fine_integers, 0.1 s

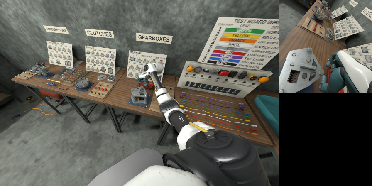R 602 -368 139, 0 0 -100, 90 44 0, 17, tips 18 24 106, 17 69 107, 6 44 69, -10 41 60, -22 40 55. Base. Head -29 46. Camera 64 -43 688, 61 -33 -72, -48 -88 0
60249,-36843,13903,-16573,-26662,-14,1725,1775,2440,10611,1749,6903,10741,647,4426,6869,-1005,4105,6021,-2192,4036,5455,0,0,0,-4989,8008

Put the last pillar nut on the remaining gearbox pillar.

58988,-37599,14274,-17747,-25895,-6,1658,1747,2533,10615,1754,6954,10754,648,4368,7322,-1004,3995,6508,-2081,3967,5787,-13,8,-2,-4986,8005
